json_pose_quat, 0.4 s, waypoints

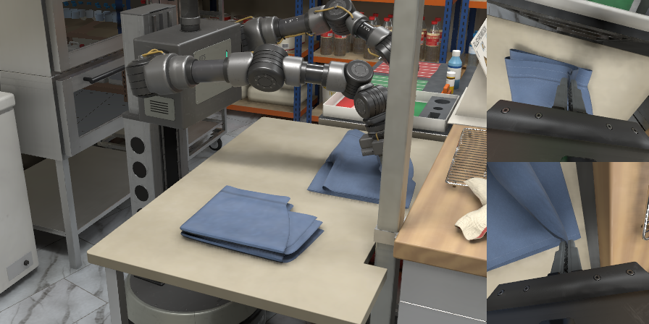R 783 -144 898, 31 3 -95, 95 9 31, 3. L 637 273 876, -13 -1 -99, 99 9 -13, 4. Base. Camera 1258 -1701 1628, -47 79 -40, 86 51 -1
{"right": {"position": [0.783, -0.144, 0.898], "rotation": [0.106, 0.665, 0.730, 0.117], "gripper": 0.003}, "left": {"position": [0.637, 0.273, 0.876], "rotation": [0.046, -0.672, -0.738, 0.049], "gripper": 0.004}, "base": [0.000, 0.000, 0.000]}

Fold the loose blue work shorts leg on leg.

{"right": {"position": [0.789, -0.143, 0.858], "rotation": [0.116, 0.663, 0.728, 0.129], "gripper": 0.006}, "left": {"position": [0.641, 0.273, 0.859], "rotation": [0.056, -0.671, -0.737, 0.061], "gripper": 0.000}}
